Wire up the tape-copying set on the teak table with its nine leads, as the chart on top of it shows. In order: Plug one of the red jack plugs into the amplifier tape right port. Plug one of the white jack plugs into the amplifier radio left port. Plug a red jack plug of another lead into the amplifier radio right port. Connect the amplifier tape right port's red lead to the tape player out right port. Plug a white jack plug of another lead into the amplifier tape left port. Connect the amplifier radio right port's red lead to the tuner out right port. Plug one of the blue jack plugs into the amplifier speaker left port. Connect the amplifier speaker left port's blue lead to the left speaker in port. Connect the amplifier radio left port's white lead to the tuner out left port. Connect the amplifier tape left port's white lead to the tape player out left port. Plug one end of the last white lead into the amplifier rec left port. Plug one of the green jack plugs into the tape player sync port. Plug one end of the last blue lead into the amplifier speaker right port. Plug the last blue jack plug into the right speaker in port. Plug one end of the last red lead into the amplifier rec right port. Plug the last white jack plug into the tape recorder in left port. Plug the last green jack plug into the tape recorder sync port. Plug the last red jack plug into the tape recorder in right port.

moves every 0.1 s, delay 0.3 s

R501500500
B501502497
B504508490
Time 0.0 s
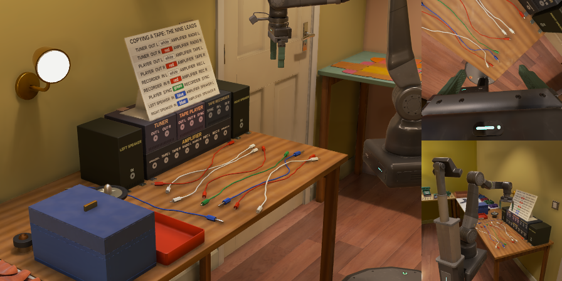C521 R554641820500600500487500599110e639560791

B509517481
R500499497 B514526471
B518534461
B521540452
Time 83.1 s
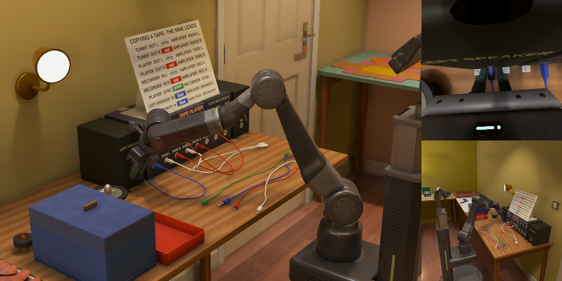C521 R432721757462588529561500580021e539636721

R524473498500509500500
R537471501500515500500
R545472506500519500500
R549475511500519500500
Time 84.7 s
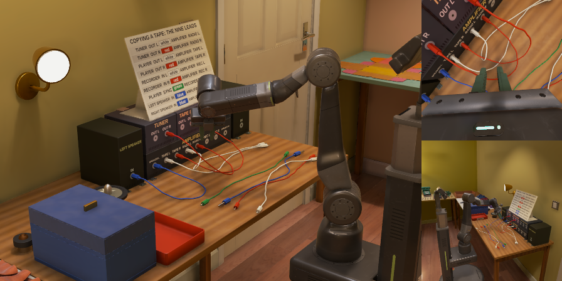C521 R494696781497587548600501504021e578620722

R538506540501520499500
R536507540501519499500
R534509541500519500500
R532512543500519500500
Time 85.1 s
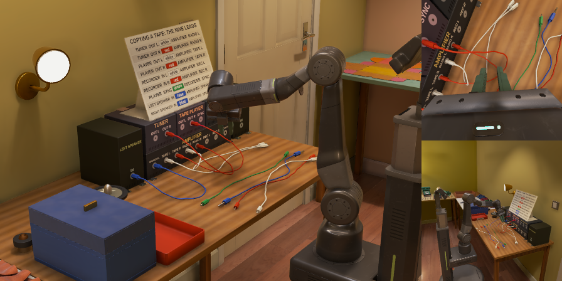C521 R512697797512587547597500476021e581620725

R530514543501519499500
R529516543501519499500
R527517543501519500500
R525519543501519500500
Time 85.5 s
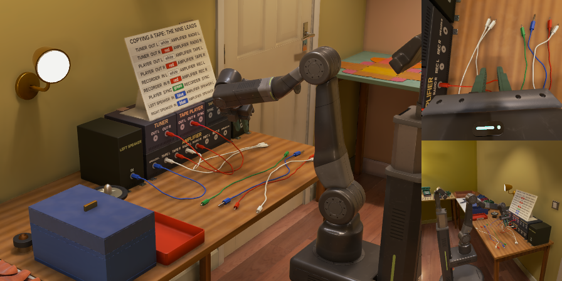C521 R526701814525587542586500449021e577621731

R523521541501519500500
R521524540500519500500
R519525536500518500500
R516524531501517499500
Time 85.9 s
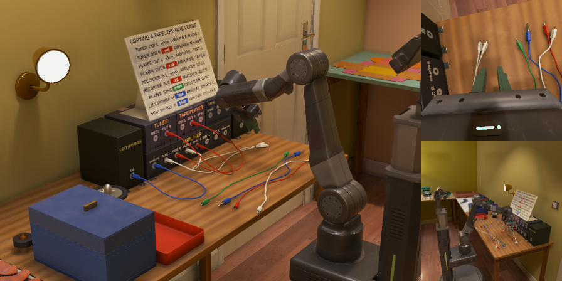C521 R536708830535587535571500430021e570625744

R512519520501513499500
R507514510501509500500
R504507503501505500500
hold
